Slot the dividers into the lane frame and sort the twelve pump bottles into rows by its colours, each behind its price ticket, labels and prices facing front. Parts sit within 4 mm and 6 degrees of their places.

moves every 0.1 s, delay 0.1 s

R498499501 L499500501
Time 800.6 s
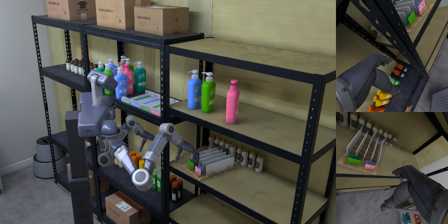C522 R527736669500600500598500521096t515488623i521606624m504606625r487607622l472604602e468730609 L469764754500600500402500479096t515512623i521394624m504394625r487393622l472396602e399773737

L498498496498500500500
L496495489496501499500
L495492481493502499500
L495489474490502499500
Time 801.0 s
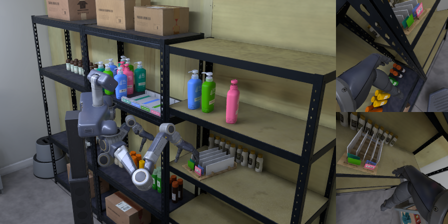C522 R526736670500600500598500521096t515488623i521606624m504606625r487607622l472604602e468730609 L468762749500600494402499481096t515512623i521394624m504394625r487393622l472396602e399772734

L497487467488502499500
L500486461487503499500
L505485459486504499500e502483472
L511486459485504498500e503482473
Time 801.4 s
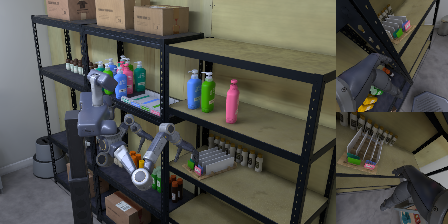C522 R526736669500600500598500521096t515488623i521606624m504606625r487607622l472604602e468730609 L469756731501597475401497485096t515512623i521394624m504394625r487393622l472396602e400766723

L514487462486504498500e504485478
R499499501 L515488466487504498500e504487484
L513489470488504497500e501490488
L510491475490503497500
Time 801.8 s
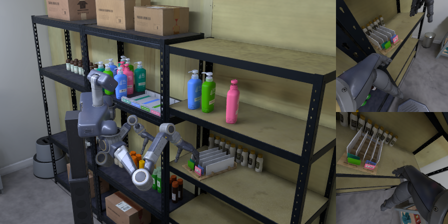C522 R527736669500600500598500521096t515488623i521606624m504606625r487607622l472604602e469730609 L476750714501590456400498493096t515512623i521394624m504394625r487393622l472396602e401760715

L508493481492502497500
L506494485494501497500
L503496491496501498500
hold
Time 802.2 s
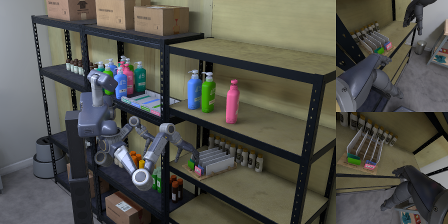C522 R526736669500600500598500521096t515488623i521606624m504606625r487607622l472604602e469730609 L479748707503585448400501495096t515512623i521394624m504394625r487393622l472396602e400759714

L499500501
hold
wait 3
L497499501
hold
